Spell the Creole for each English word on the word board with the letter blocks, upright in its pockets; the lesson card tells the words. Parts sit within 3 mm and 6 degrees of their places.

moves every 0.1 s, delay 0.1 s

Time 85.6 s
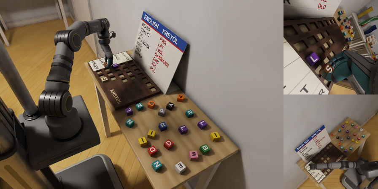C544 R452673496474596507547519414026t513521604i518559605m503559605e426606441

R501502500
hold
hold
Rt500510498i499492498m501495498
hold
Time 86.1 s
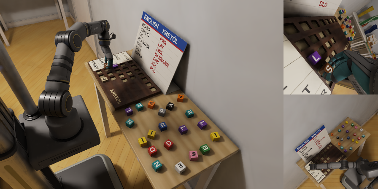C544 R452675496474596508547520414026t513521604i518559605m503559605e426606441

hold
hold
R501499499
R501499498
hold
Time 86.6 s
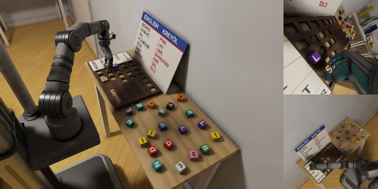C544 R452675496474596508547520414026t513520604i517558605m504558605e426606441

hold
hold
R501503499500501500500
R502507498
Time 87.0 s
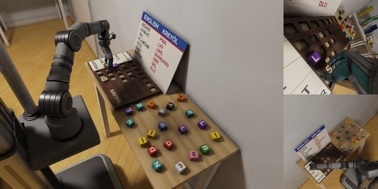C544 R452675496474596508546520414026t513520604i517558605m504558605e426606441

R502507498
R503504498
R503502498501500500500
R504501498501500499500
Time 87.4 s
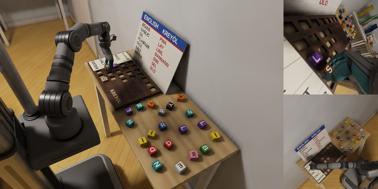C544 R453677495474596508546520413026t513520604i517558605m504558605e426606441

R502501499500500496500
R499502500498500493500t502512498i500494499m500496499
R496504500496500487500
R494505501495500483500
